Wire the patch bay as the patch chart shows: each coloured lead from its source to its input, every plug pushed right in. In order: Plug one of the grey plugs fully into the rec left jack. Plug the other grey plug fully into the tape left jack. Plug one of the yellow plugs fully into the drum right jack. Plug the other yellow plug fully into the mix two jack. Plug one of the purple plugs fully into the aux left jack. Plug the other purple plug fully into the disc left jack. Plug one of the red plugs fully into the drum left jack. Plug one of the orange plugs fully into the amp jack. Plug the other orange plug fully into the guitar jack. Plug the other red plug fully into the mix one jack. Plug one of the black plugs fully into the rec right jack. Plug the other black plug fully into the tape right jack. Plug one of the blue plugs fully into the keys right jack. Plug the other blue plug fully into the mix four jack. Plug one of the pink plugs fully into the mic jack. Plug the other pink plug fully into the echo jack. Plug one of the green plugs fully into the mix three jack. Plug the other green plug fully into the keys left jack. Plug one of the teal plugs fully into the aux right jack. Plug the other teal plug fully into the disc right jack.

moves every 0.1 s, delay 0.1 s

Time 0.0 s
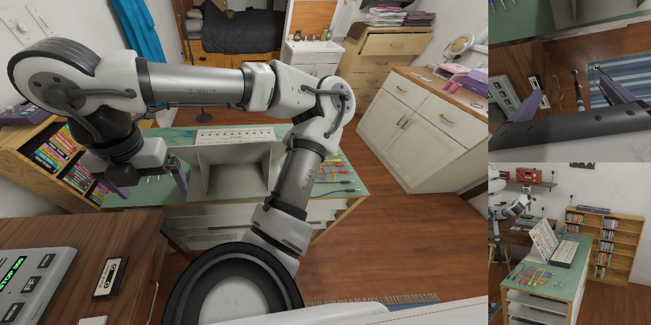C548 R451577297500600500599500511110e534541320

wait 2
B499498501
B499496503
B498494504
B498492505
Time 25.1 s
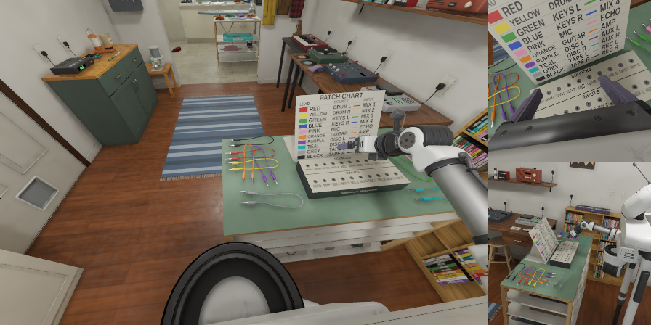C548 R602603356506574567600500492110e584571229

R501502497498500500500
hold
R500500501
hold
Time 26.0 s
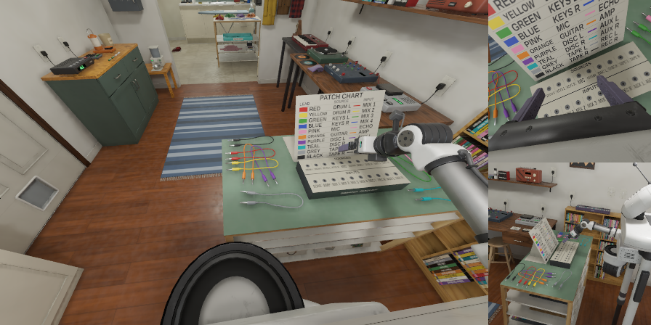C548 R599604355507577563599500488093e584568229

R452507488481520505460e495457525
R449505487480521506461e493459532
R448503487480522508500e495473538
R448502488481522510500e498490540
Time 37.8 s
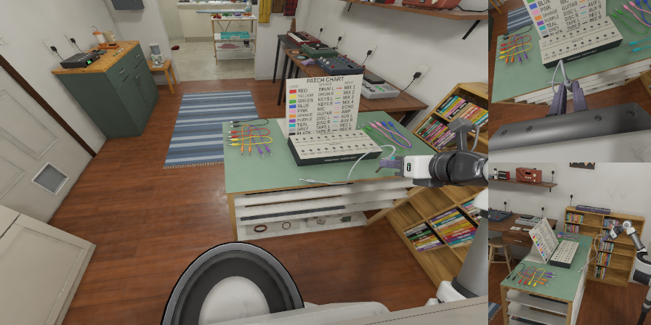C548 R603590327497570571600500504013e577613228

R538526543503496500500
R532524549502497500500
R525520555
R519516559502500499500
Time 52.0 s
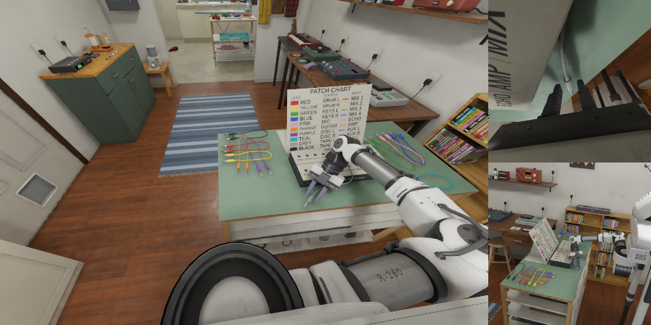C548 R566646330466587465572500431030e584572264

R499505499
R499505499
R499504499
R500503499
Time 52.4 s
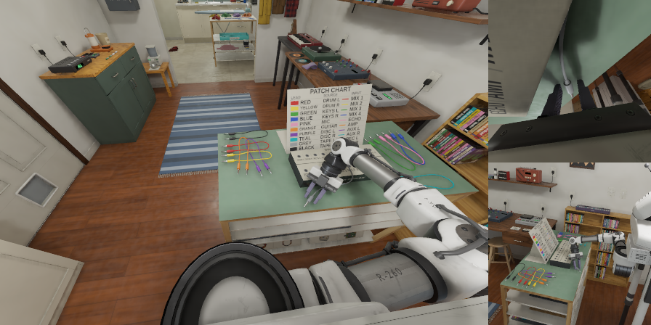C548 R565649330466587465572500431030e584573264

R500502499500500500497
hold
hold
hold
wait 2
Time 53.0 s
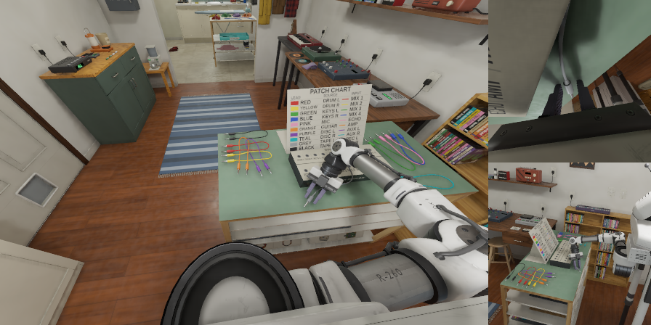C548 R566649330466587465572500431028e584573264

hold
R499502500500500500472
hold
hold
hold
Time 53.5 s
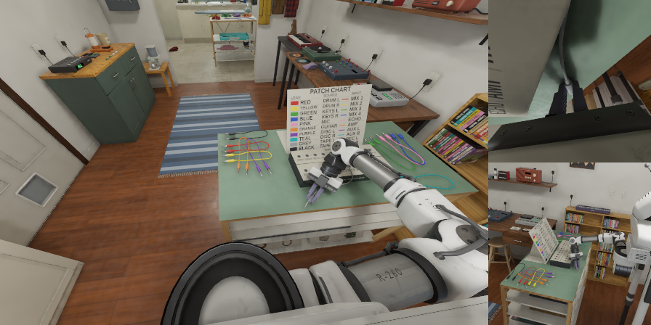C548 R565649330466588465572500431013e584573264

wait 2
R500497499
R500491499500499499500
R501478500503497496500
R501467501507494494500
R502459501512490490500e498465481
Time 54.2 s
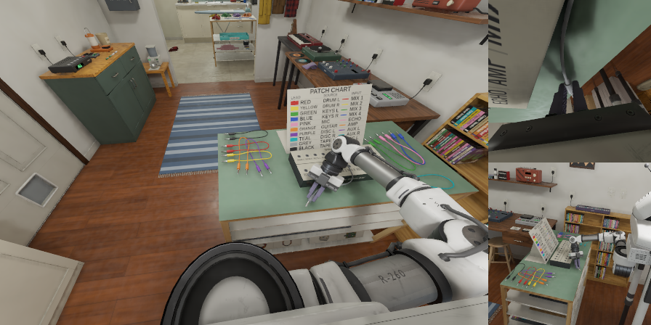C548 R565644330469589466573500432013e584570262

R504456502517487488500e497463473
R506454503519485487500e495464469
R507454505521484488500
R509455507522484489500
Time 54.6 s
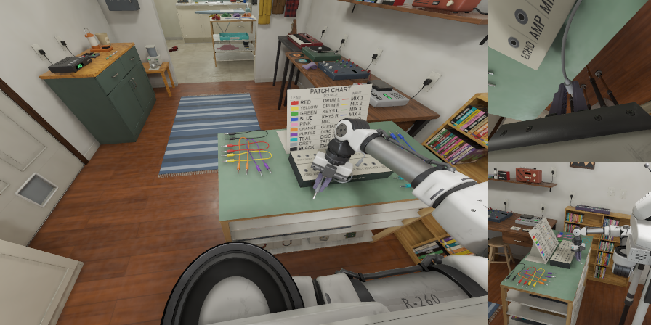C548 R567623331492599487586500449013e582553248

R512456508522484490500
R517461511522485491500e496497464
R520468513521486493500e497504469
R518479512516489496500e499509478
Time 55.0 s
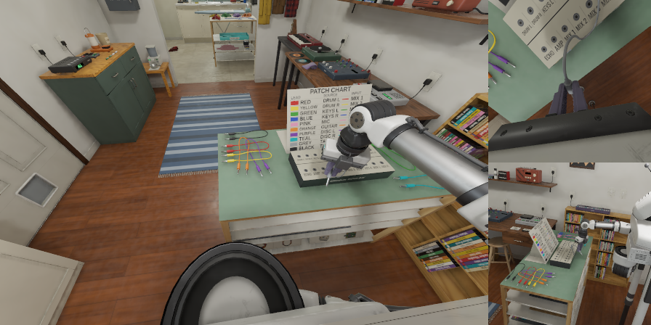C548 R573606335506598519595500470013e581551233

R514489509511493498500
R508496506506497499500
R503499502502499499500
hold
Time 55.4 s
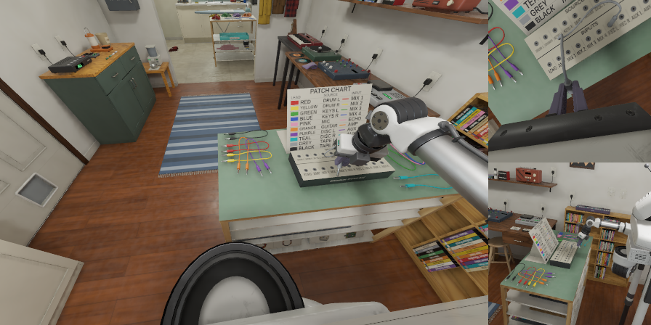C548 R578601338507594533598500478013e581554230

hold
hold
hold
hold
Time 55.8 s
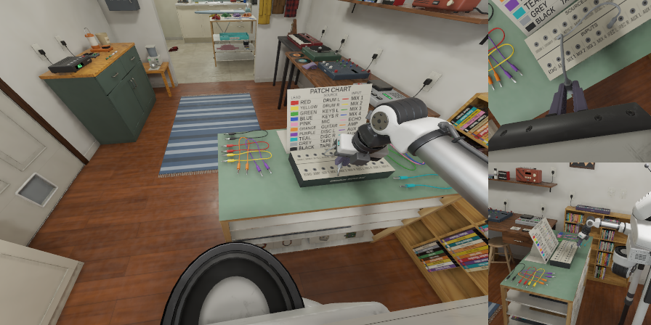C548 R578601338507594533598500478013e581554229

hold
B500495500
B500487500
B500477500
B500470500
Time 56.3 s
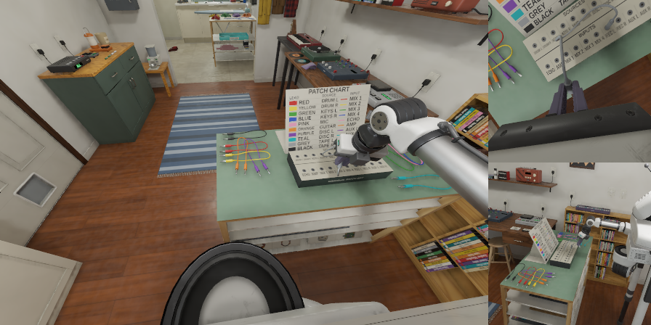C548 R579601338508594533598500478013e580554229

B501465500
B501464500
B501467500
B500472500
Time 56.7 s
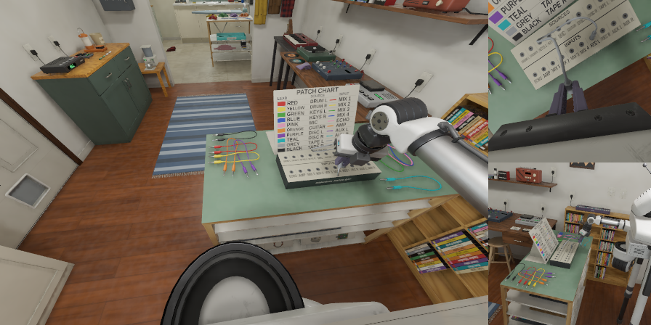C548 R578601338507594533598500478013e581554229

B500479500
B500489500
hold
hold
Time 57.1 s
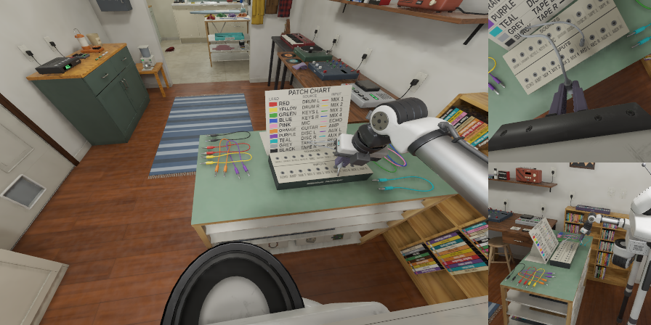C548 R578601338507594533598500478013e581554229

B500500500
hold
hold
hold
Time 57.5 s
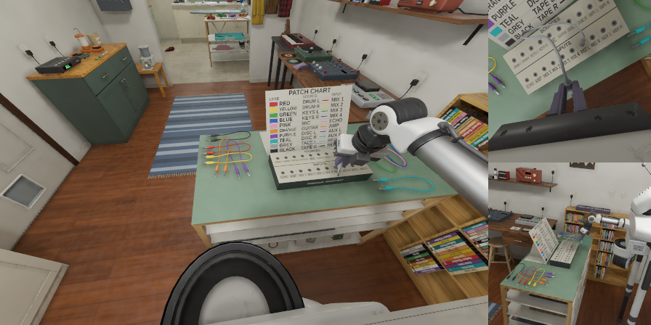C548 R578601338507594533598500478013e581554229

hold
hold
R505494505503499499500
R511486512507499499500
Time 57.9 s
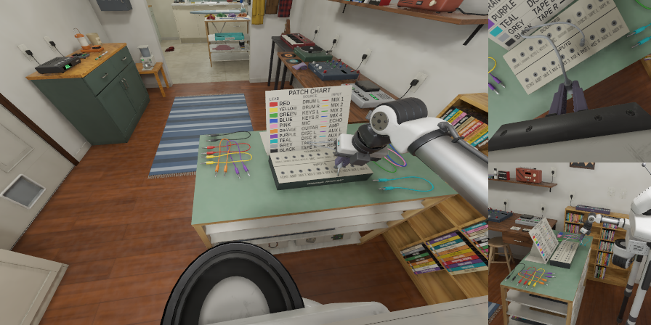C548 R579601338508594533598500479013e581554229

R520477522513497498500
R528471532517495497500e504513504
R535471540519494497500e506518511
R539475545520492497500e507522516
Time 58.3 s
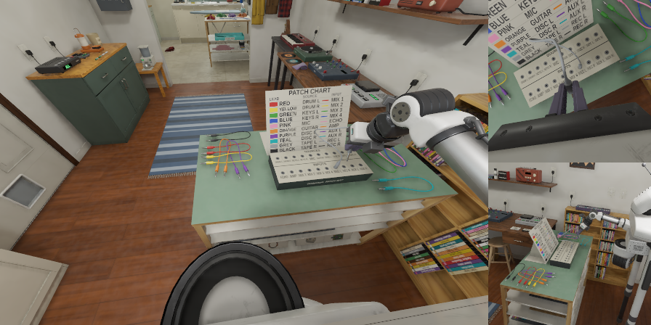C548 R588591349508586551599500484013e582558230

R540483548520490498500
R540490550520489499500
R539501550519488500500
R536512547518486500500e502542539
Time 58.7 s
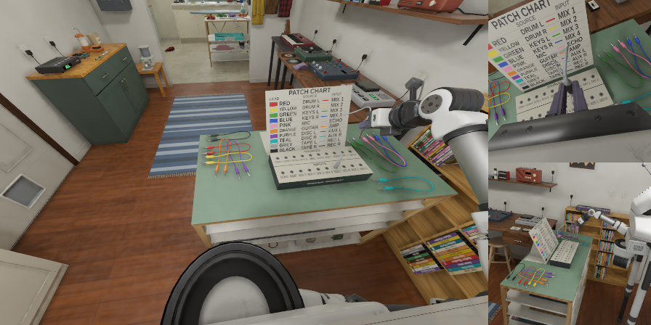C548 R605584368500568573600501499013e585569240

R526529538516485501500
R517542527514485501500
R507551514511488501500
R501550505508492501500e492541507
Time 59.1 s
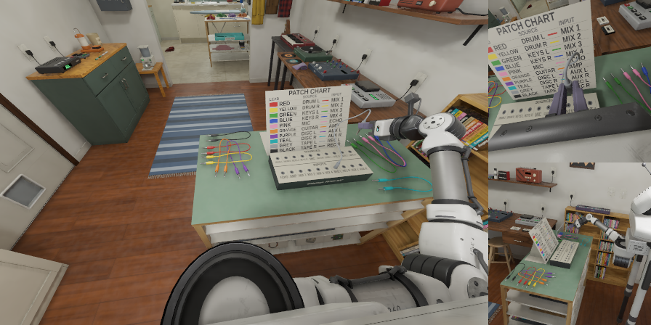C548 R615598382482552584598500520013e585589256

R498542501504496501500e494528501
R499533500e495519500
R500523500e497512501
R500514500e499506502
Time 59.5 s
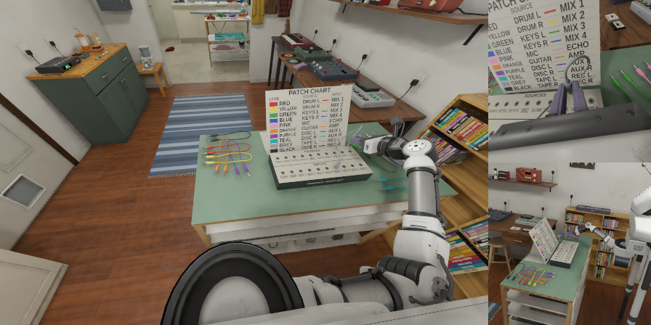C548 R615615383477547585597500526013e582602257

R500506500
hold
hold
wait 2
R500509501
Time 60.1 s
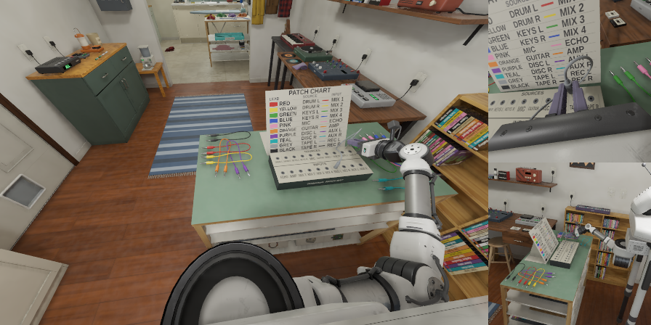C548 R615617383478547585597500526013e581604257

R500516501
R499513501
R500504500
hold
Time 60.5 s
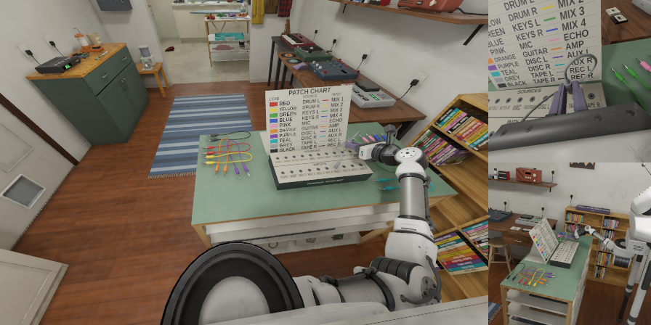C548 R615622383477547585597500526013e580607258

hold
R500501500
R500502500
R500503500
R500504501
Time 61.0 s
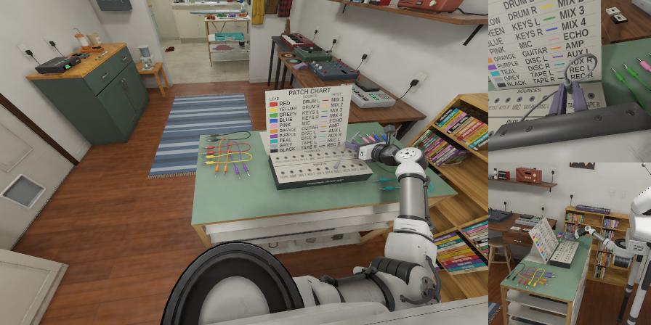C548 R615622383478547585597500526013e580607258

R500504502
R500504503
R500504503
R499504503
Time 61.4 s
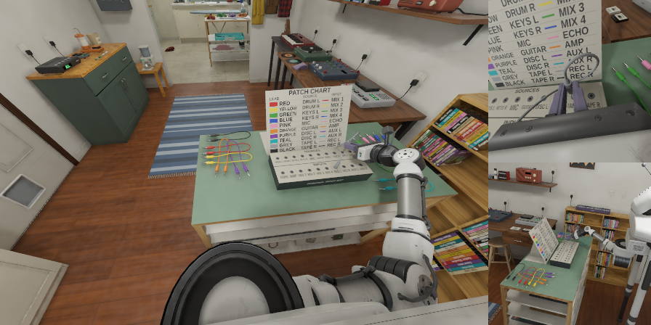C548 R615624384477547585597500526013e580608259

R499503503
R500504501
R500505500
R500506499
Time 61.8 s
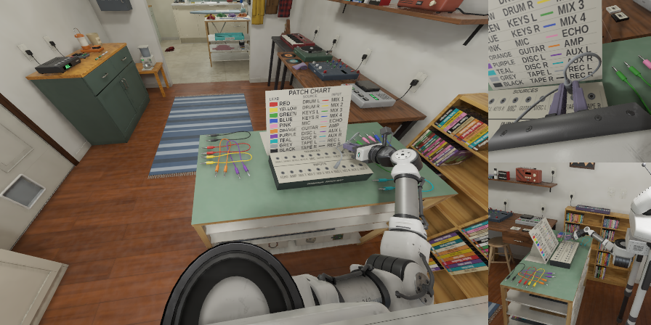C548 R615626385478547585597500525013e580608260

R499506500
R500505500
R499506500
R499507500e501499500
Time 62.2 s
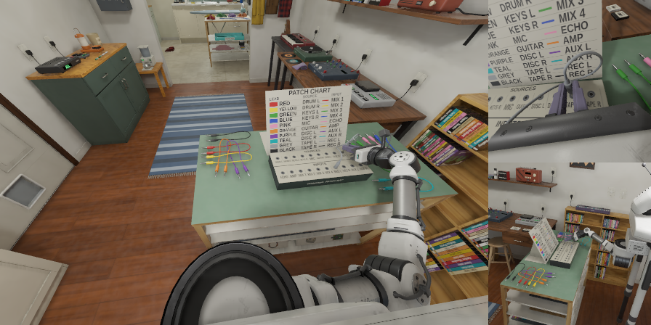C548 R615628385478547585597500525013e579610260

R499509500
R499509500
R499508500
R499510501
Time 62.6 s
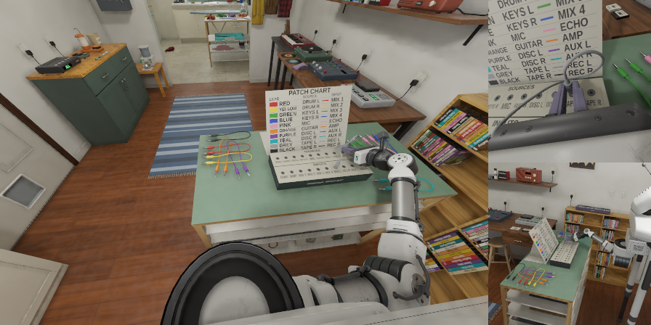C548 R615629385478546586597499525013e579610259

R499512501
R499514501
R499515500
R499516501
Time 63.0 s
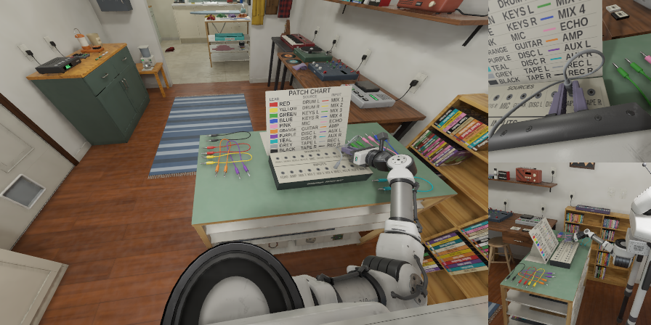C548 R615630385478545586597499525013e579611260

R499517501
hold
R499508500498500500500
hold
R500507500
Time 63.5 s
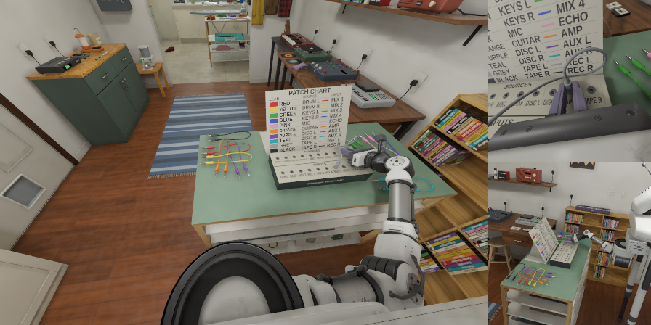C548 R615632385478546586597499525013e578612260

R499506500
R499503500499500500500
R498500500500500500510
R498499500500500500508
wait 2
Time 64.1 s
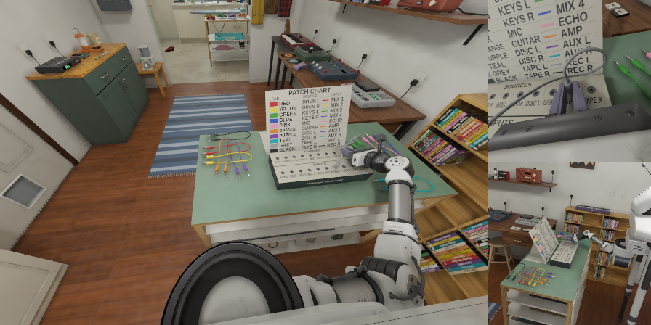C548 R615632385478546586597499525013e578612259

hold
hold
R501500499
R502497495
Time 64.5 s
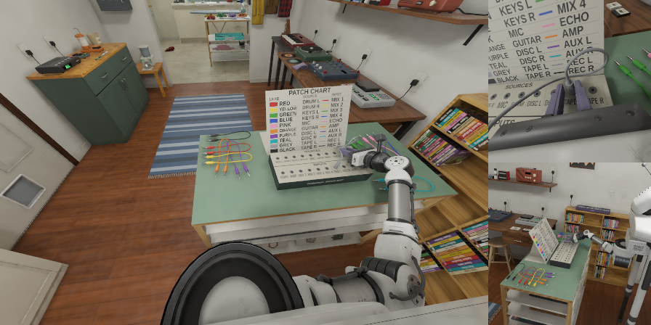C548 R614632385478546586597499525021e578612259

R503493489
R506485478
R509477468e505493473
R512470457e506489465
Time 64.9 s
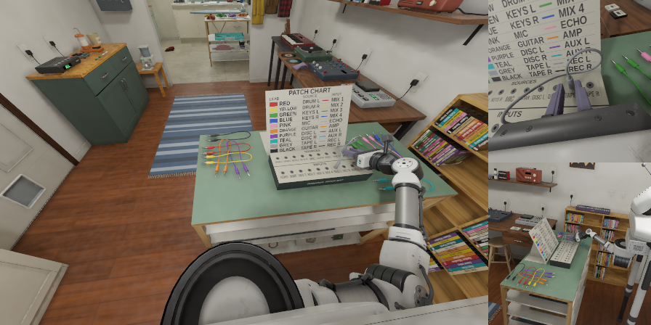C548 R616628378478546586597499525021e579612255

R512465452500500500509e505488463
R511460453498501500500e504483464
R506456460495504500500e505476467
R494454473490508499500e507464472
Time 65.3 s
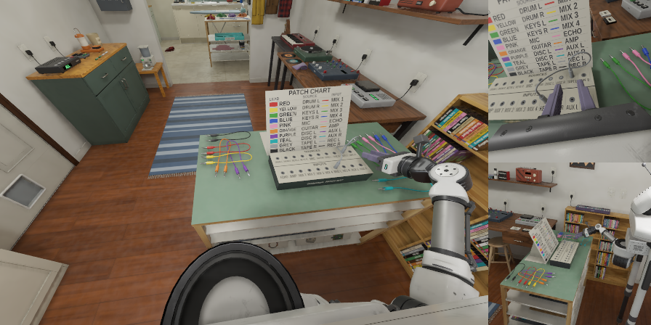C548 R621610357481549585598500522030e581604236

R479455486486511498500e508452478
R461462498484513498500e507444485
R449472505483514498500e505439494
R441481509482515499500e503439506
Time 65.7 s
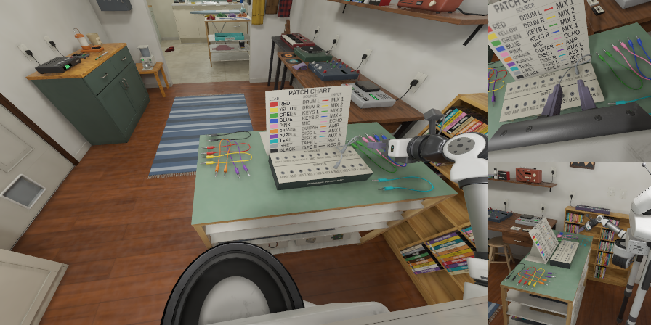C548 R607593355497567575600500504030e584581229

R437488511481515501500e501439521
R436493512481516502500e498441532
R436496513481516503500e494444543
R436499513482516504500e490451552
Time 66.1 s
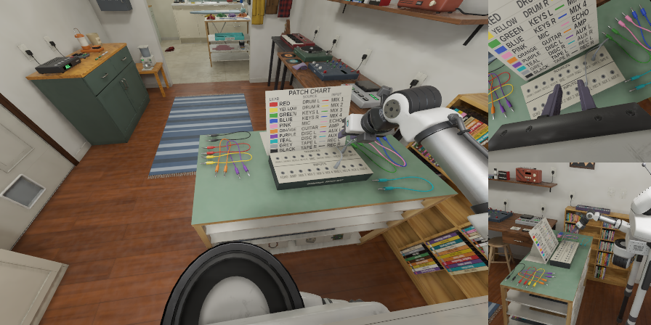C548 R580589360510584553598500481030e583556241

R435501513482516505500e489468561
R436503514481517506500e488483567
R436506515481517507500e485496572
R436510515482517508500e482504570
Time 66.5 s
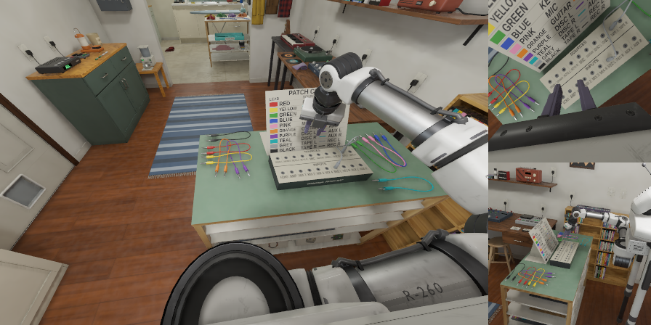C548 R552591366512596526591500458030e578547269

R437513514482517510500e478507565
R438516514482517511500e474507560
R438520515483517512500e472510555
R439523515484518514500e472510547
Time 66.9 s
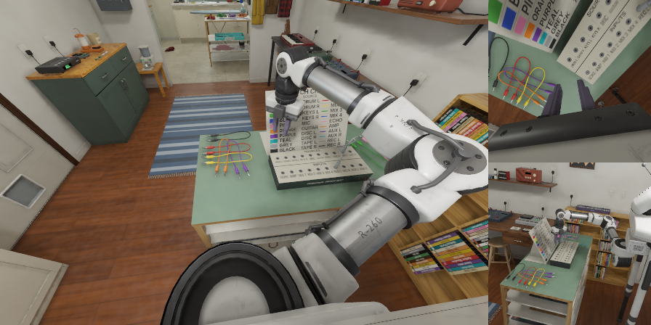C548 R529596372501600501579500439030e570549289

R441526515485518515500e474516541
R443529515486519517500e479526535
R444532515486519518500e481535532
R446535515488519519500e486544525
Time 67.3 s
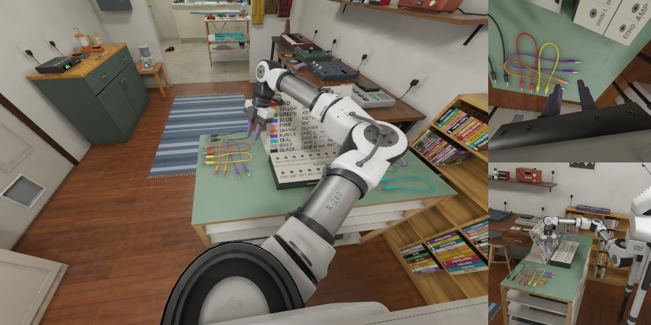C548 R504608378476595482560500420030e559556307

R448537515489519520500e490550517
R452537514491519521500
R455537514492519522500
R459536513494519522500
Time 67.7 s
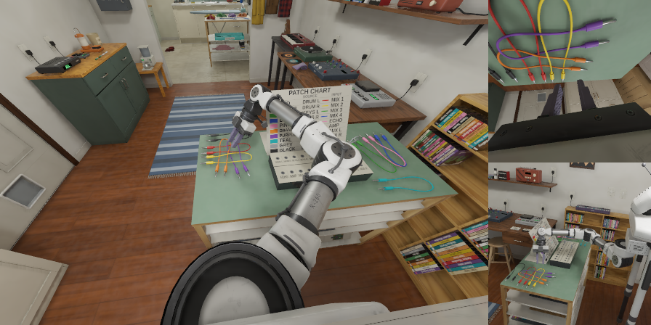C548 R483623385445581478536499407030e554576316

R465534512495518520500
R475526509498514515500
R485518506500509510500e501524493
R493509503501504505500
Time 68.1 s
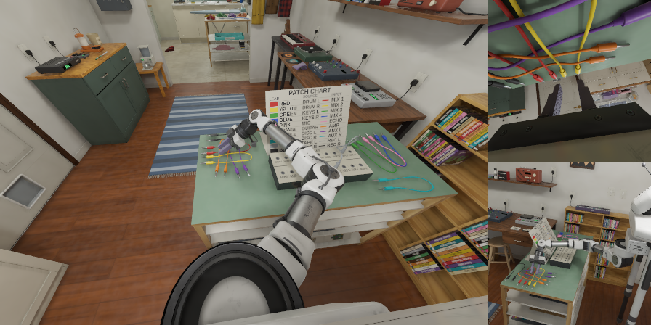C548 R469636389423563488515499401030e552596315

hold
hold
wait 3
R501500501
hold
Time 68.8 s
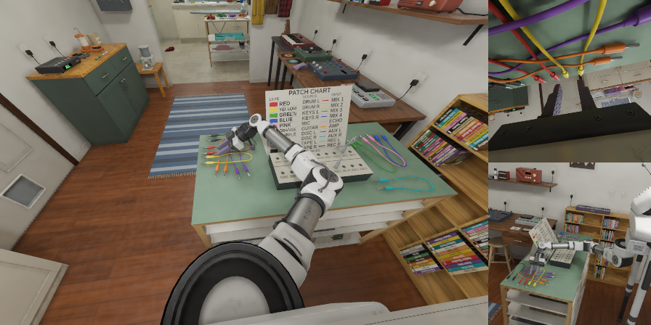C548 R468638389421561490513500401030e553599314

hold
hold
R496502500500501501493
R492505500500502501500
R486509501500502500500
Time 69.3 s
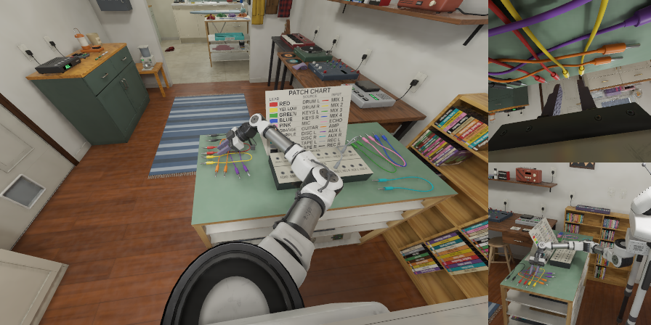C548 R467638390421560491512500401029e552600314

R481512501500503500500
R480515501
R484516501500502500500
R488514500
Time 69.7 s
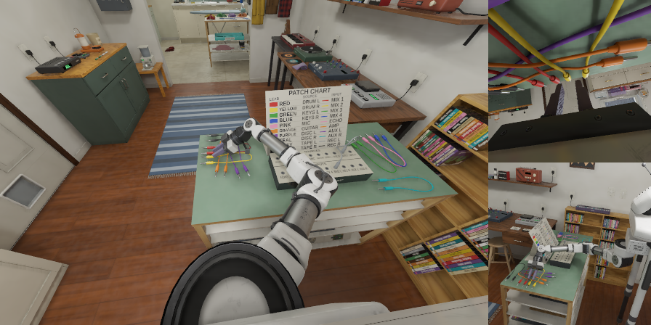C548 R461643390420560493509500400023e550602315

R492511499e497502502
R495506500
R498503500
hold
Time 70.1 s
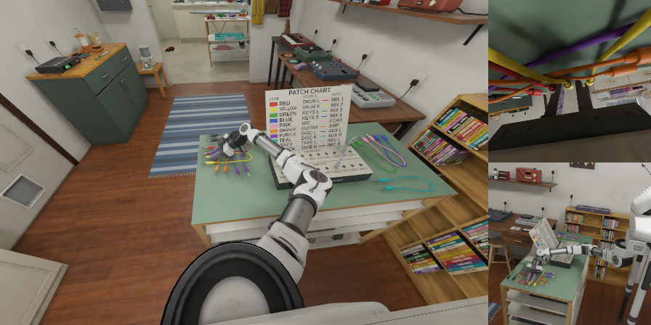C548 R457647390420560494508500400023e548603316

hold
R500500500500500500477
hold
hold
hold
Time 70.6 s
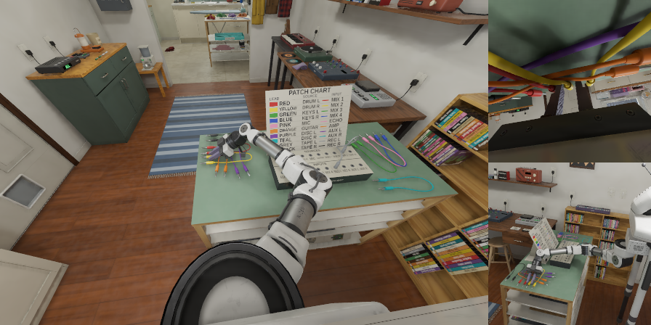C548 R457648390420560494508500400022e548604316

hold
hold
hold
hold
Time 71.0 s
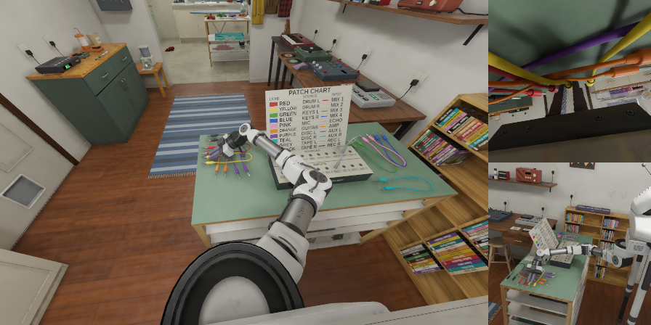C548 R457648390420560494508500400013e548604316

hold
R500495500
R501489499500499499500
R505479495500496495500
R510470490501492491500
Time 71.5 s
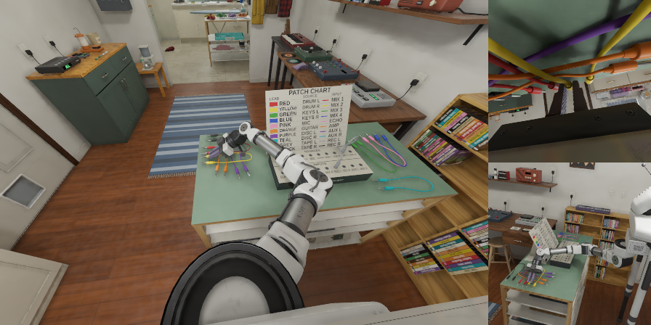C548 R457645390421560494508500400013e548602316

R516464484503487486500
R521462480504483482500e502449508
R523461477505480479500e500445506
R524460476507479479500e499445502
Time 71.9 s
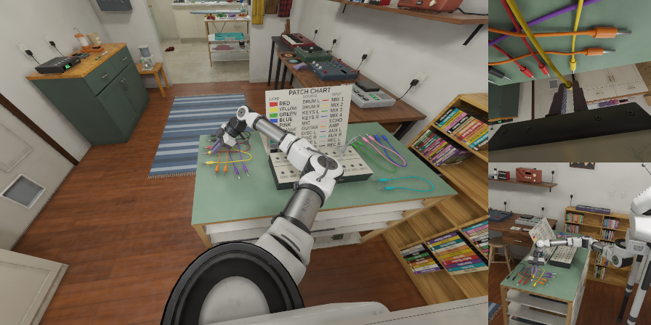C548 R463632384435574484525501403013e550587318

R525461476509479480500
R525460476510479480500
R524459476512479481500
R524460477513479482500e504454486
